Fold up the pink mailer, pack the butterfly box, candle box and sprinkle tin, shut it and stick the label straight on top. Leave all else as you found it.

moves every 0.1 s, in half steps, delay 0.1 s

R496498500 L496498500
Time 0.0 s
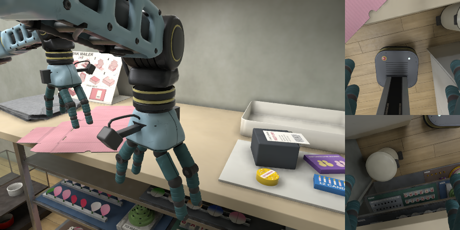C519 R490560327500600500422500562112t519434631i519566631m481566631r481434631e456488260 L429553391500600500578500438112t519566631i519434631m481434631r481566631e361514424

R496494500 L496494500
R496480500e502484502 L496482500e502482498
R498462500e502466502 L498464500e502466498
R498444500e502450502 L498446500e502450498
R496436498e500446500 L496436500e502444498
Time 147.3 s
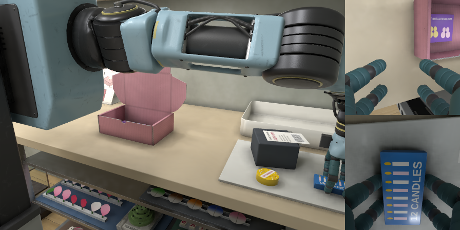C519 R599590371500600500452500412045t519471631i519531631m481531631r481470631e540508330 L403552475536593496582466454039t519528631i519473631m481472631r481528631e313502445

R496404498
R494382501
R483378508
R453406529
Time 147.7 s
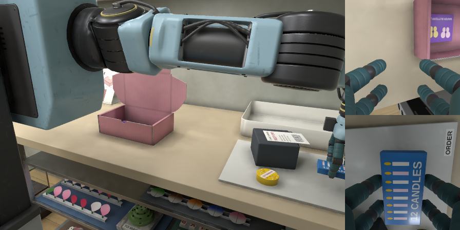C519 R599579371500600500452500412045t519471631i519531631m481531631r481470631e538508326 L403552475536593496582466454039t519528631i519473631m481472631r481528631e313502445

R420440552
R392472571
R376490581
R368496586
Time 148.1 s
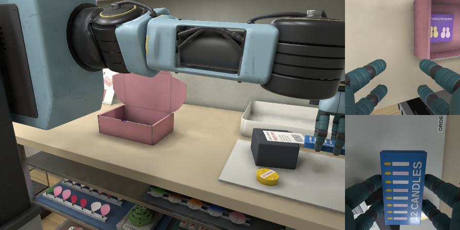C519 R589564379501600500452501412045t519471631i519531631m481531631r481470631e536509322 L403552475536593496582466454039t519528631i519473631m481472631r481528631e313502445

R366500586
R366500586502498502500
R366500586
R364500586
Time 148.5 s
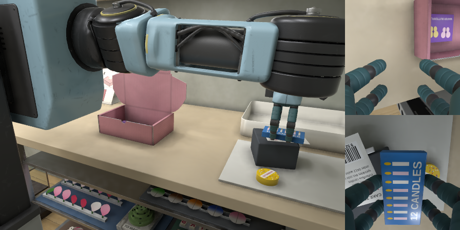C519 R570563391502600500452500412045t519471631i519531631m481531631r481470631e537508322 L403552475536593496582466454039t519528631i519473631m481472631r481528631e313502445

R364500588
R364500588
R366500588e528468590 Le500502500
R366500586500498504500e525464603
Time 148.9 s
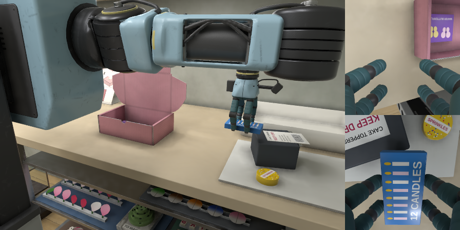C519 R545563408502600500453501412045t519471631i519531631m481531631r481470631e541505331 L403552475536593496582466454039t519528631i519473631m481472631r481528631e313502445

R366500586e517456619
R364500584
R366500584
R366498584
